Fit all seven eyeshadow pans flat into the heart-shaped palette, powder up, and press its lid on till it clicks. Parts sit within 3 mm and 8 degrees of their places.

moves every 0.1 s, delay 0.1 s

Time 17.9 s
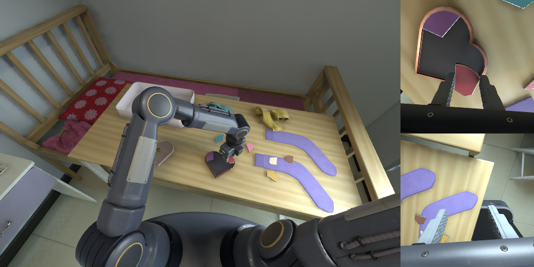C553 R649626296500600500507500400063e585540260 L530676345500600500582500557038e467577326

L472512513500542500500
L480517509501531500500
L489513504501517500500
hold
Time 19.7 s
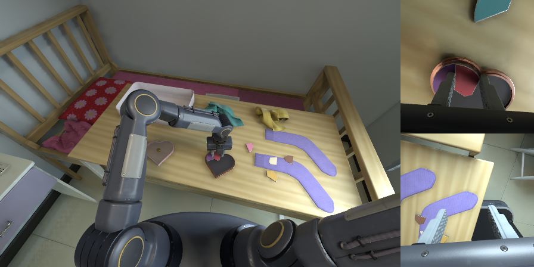C553 R649626296500600500507500400063e585540260 L519684352500600500600500503038e455584331

R493507506500498500500 L499500499500500500510
R486516514500496500500 L499500499500500500505
R479526524500494500500
R474533529500492500500
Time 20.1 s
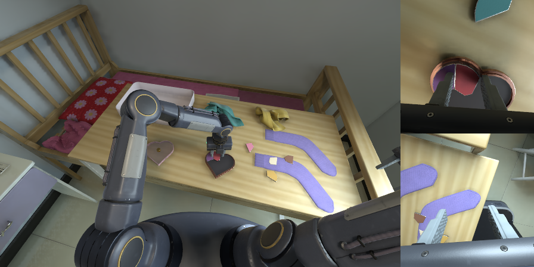C553 R646630300500600500511500401063e585540260 L518684352499600500600501503044e455584332

R471537532500491500500
R472536532501491500500 L500498499
R471537533501491500500 L500492499
R472537532500491499500 L497486499e493496499
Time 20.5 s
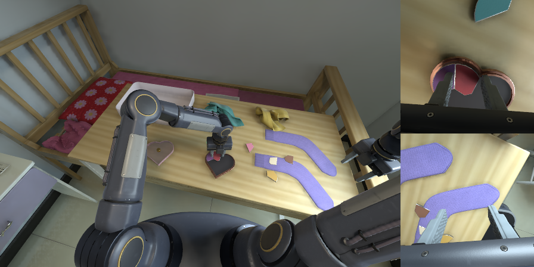C553 R635646314499600500524500403063e588543267 L519684352499600500600501503043e456584331

R471537533500491499500 L487486495500498500500
R471536533501492500500 L474490490500494500500
R471536532501492500500 L459490483500490499500
R472536531501491500500 L447487479500488500500
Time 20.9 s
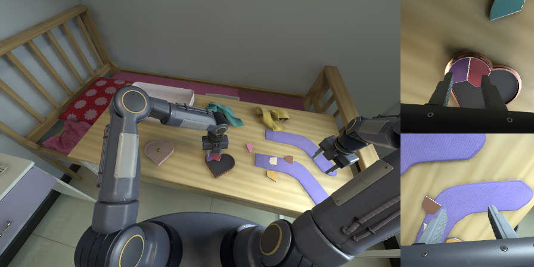C553 R623663329500600500536500407063e591549279 L511679350500600500600500509043e450580330

R472534532501491500500 L441485477500487500500
R473533531500492500500 L441485477500486500500
R478528526500493500500 L441486477499486500500
R484522518501495500500 L442486477499486500500
